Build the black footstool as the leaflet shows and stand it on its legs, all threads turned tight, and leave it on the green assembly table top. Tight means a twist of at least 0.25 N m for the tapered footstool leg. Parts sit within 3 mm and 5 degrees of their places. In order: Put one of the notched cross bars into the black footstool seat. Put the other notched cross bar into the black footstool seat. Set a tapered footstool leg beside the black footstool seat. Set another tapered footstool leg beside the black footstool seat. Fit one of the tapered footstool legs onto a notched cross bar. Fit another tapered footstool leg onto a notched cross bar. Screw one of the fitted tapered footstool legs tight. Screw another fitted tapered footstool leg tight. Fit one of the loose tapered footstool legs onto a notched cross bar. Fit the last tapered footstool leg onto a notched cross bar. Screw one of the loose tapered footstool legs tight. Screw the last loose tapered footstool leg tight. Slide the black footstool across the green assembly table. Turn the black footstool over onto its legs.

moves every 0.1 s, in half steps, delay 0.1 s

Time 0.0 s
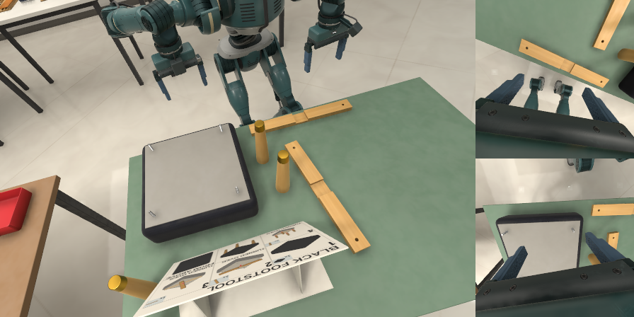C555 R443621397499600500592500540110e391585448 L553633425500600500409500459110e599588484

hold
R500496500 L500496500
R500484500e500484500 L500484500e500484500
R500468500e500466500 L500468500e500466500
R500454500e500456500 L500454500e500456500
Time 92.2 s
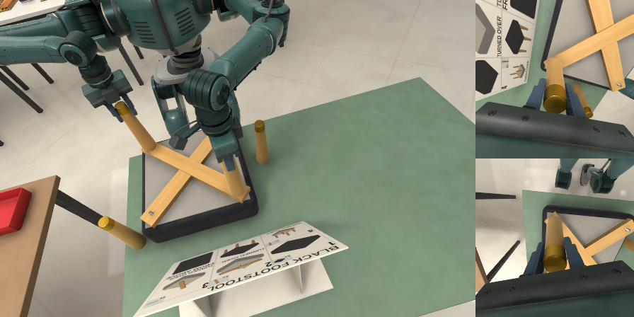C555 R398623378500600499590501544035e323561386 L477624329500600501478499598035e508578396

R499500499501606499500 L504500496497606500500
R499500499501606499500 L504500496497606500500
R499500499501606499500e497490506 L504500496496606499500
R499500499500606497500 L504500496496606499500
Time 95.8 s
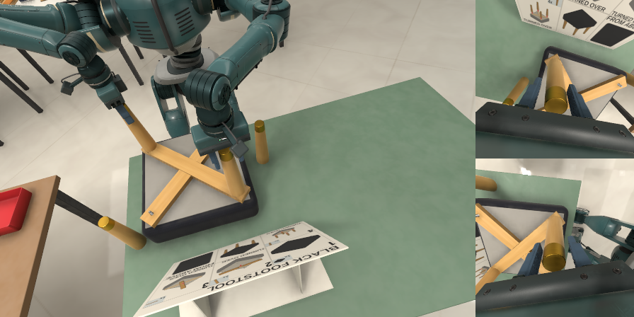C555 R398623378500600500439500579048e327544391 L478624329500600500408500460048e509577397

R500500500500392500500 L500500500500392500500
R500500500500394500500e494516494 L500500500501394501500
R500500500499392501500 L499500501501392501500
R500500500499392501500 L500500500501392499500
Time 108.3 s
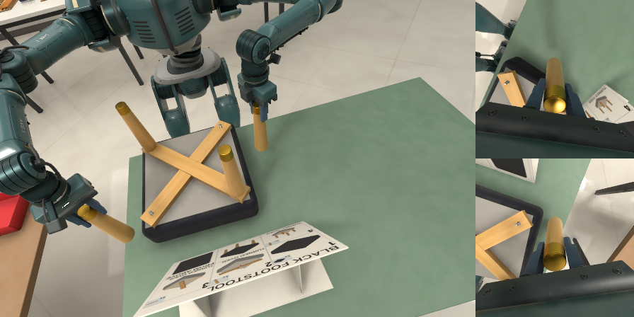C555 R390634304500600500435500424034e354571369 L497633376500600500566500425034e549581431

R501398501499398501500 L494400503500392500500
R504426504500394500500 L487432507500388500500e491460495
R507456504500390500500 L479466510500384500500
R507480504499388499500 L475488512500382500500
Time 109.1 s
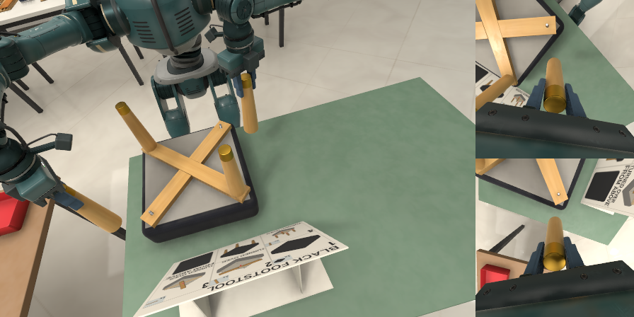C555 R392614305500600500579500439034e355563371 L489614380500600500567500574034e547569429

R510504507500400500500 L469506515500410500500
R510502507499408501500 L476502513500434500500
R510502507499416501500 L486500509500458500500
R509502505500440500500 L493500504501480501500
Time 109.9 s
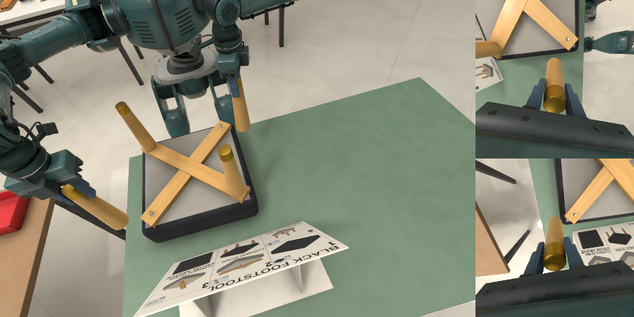C555 R395615307500600500595500532034e355565371 L483616383500600500510500599034e545567426

R509498503 L490498504
R517498508 L479498510
R531500516 L462498516
R544500520 L450500521
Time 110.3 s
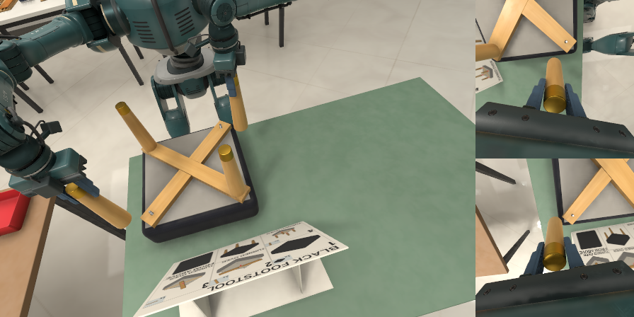C555 R398615308500600500595500532034e355565370 L480616385500600500510500599034e544567425

R553500523 L443500525
R551500524 L443500525
R547502523 L444502524
R536506518e516494498 L454504519e471486475
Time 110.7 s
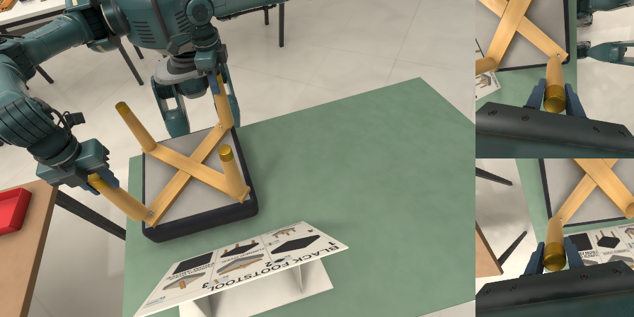C555 R409616313500600500595500532034e359564370 L467616390500600500510500599034e538565418

R521510509 L473508513
R507508504 L490508504
L499506501
L500502500
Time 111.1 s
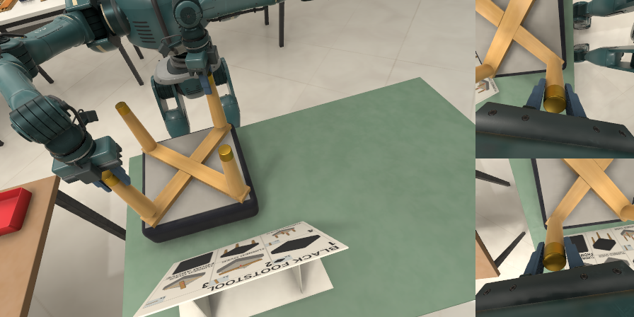C555 R413618315500600500595500532034e361564370 L462618392500600500510500599034e534564415

hold
hold
R499500499 L499500501
R497502500 L497500503
R499504501 L497500503
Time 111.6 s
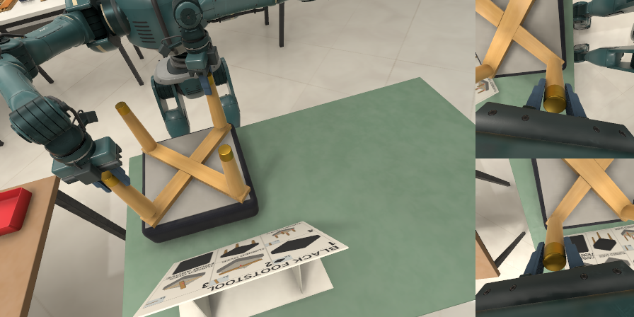C555 R413618315500600500595500532034e361564370 L462618392500600500510500599034e534564415

L499502501
R500504500 L500504500
R500506500 L500508500
R500510500 L500510500
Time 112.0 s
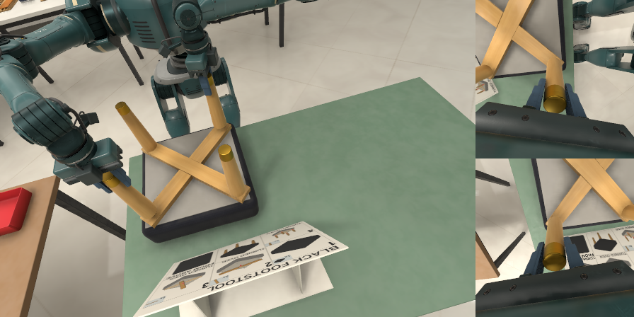C555 R413619315500600500595500532034e360565370 L462619392500600500510500599034e534564414

R500510500 L500508500
L500504500
hold
hold
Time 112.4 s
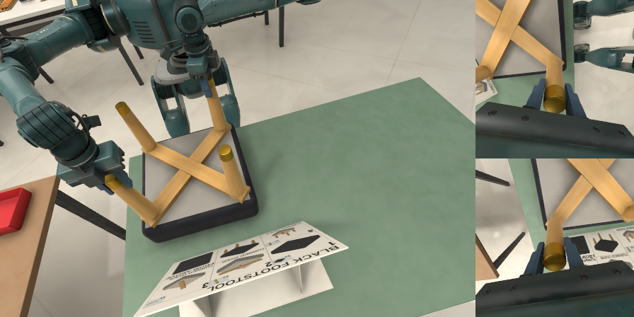C555 R413621315500600500595500532034e360565369 L462621392500600500510500599034e534565414

hold
R500504500 L500504500
R501508499 L500508497
R503512497 L498512496
R503510497500506500500 L498510496500506500500
R501510499500544500500 L501510499499544499500
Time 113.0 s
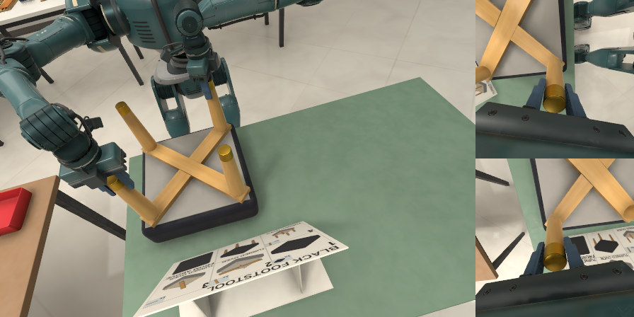C555 R413622315500600500595500532034e361566369 L461622392500600500510500599034e534566414

R501510499500586500500 L500510497499584499500
R501510499500604500500 L500510497500604500500
R501510499501608499500 L500510497500608500500
R501510499501608499500e501494501 L500510497500608500500
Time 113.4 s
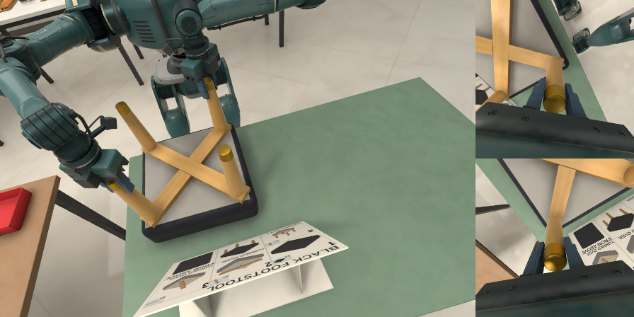C555 R413622315500600500598500480034e361566369 L462622392500600500558500581034e534568413

R501510499501608499500e501490501 L500510497500608500500e500514500
R501510499501606499500e501494501 L500510497500608500500e501510499
R501510499501608499500e500496500 L500510497500608500500e501512501
R501510499501608499500e501496501 L498510496500608500500e500514497
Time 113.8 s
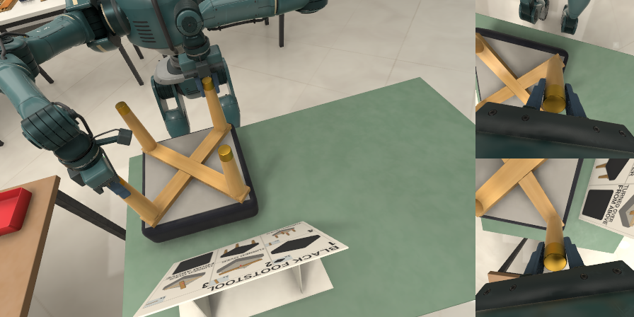C555 R413622315500600500554500416034e362564370 L462622392500600500599500514034e534570413

R501510499501608499500e501494501 L498508496500608500500e498514496
R500510500501608499500e501494501 L498508496500608500500e498514496
R500510500501608499500e501494501 L498508496500608500500e498514496
R500510500501608499500e503496500 L498508496500608500500e498512496
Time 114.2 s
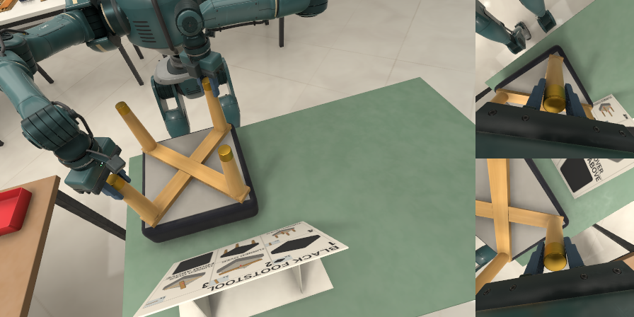C555 R413622315500600499467499406034e362561370 L462622392500600500573500431034e534573413

R501510499501608499500e504494501 L498508496500610500500e498512496
R501510499503608497500e504494501 L497508497500608500500e498512496
R500510500503608497500 L497508497500606500500e500514497
R500510500503606497500 L497508497500608500500e501512499
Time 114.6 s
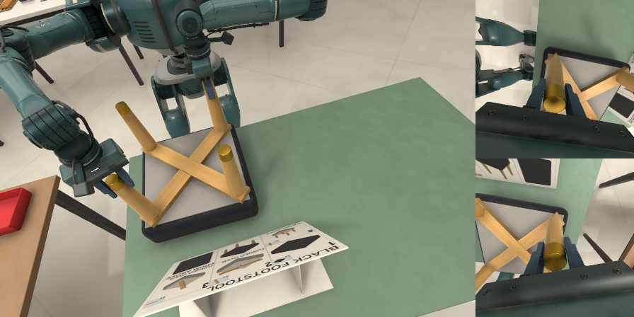C555 R413622315499600499413499450034e363560371 L462622392500600500510500401034e534575412

R501510499503608497500 L497508497500610500500e501512499
R501510499503608497500 L497508497500608500500e501512499
R501508499501608499500 L499508499500608500500e499510499
R501508499501608499500 L499508499500608500500
